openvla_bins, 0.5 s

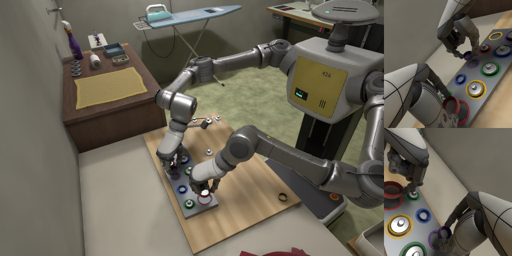R -64 146 844, 7 78 62, -61 53 -59, 13, tips 15 30 134, 17 71 136, 7 48 68, -11 46 61. L 39 202 765, 6 78 62, 100 -7 -1, 21, tips 14 -24 134, 16 -75 135, 7 -48 67, -11 -46 60. Base. Camera 713, -7 -78 -62

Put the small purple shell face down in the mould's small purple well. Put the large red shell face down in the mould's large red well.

130 146 144 128 128 128 0 128 123 129 127 132 129 128 128 128 128 129 128 129 146 143 128 130 129 16 128 132 129 127 124 129 128 128 128 128 128 128 128 128 128
